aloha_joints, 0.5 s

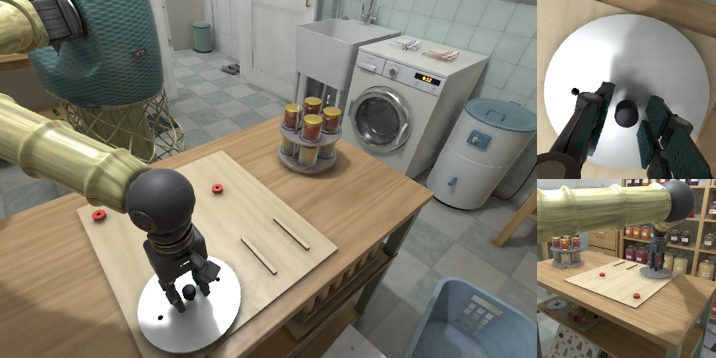R joints 102 46 62 67 106 75 -147, 906 -474 56, 0 0 -100, -29 -96 0, 38. Torso joints 631. Base. Camera 1171 -624 565, -41 64 -65, 82 57 3
[1.776, 0.808, 1.077, 1.172, 1.843, 1.311, -2.559, 0.34, 0.631, 0.000, 0.000, 0.000]

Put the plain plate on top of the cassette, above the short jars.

[1.792, 0.810, 1.079, 1.177, 1.845, 1.326, -2.557, 0.12, 0.631, 0.000, 0.000, 0.000]
